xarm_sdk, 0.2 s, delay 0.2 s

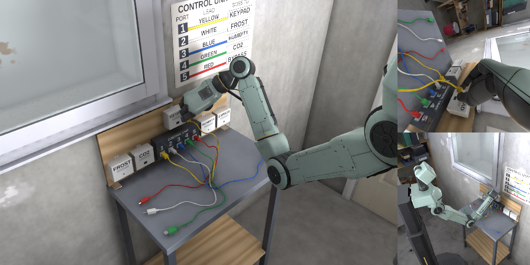R 680 246 214, 59 25 -77, -39 92 0, 2, tips 20 42 149, 21 72 151, 8 54 75, -13 52 67. Base. Camera -260 513 834, 78 -25 -58, -32 -95 -1
arm.set_servo_cartesian([679.9, 245.6, 213.9, -179.8, 39.6, -157.0])
arm.set_gripper_position(14)
arm.move_thumb(19.6, 42.0, 149.0)
arm.move_index(21.5, 72.1, 150.7)
arm.move_middle(8.2, 53.8, 75.5)
arm.move_ring(-13.4, 51.6, 67.2)
base.move(0.0, 0.0, 0.0)

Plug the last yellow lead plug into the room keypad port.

arm.set_servo_cartesian([684.7, 248.4, 206.8, -180.1, 39.7, -157.0])
arm.set_gripper_position(2)
arm.move_thumb(21.6, 51.0, 146.0)
arm.move_index(22.3, 63.2, 147.6)
arm.move_middle(8.1, 53.8, 76.0)
arm.move_ring(-13.4, 51.6, 67.1)
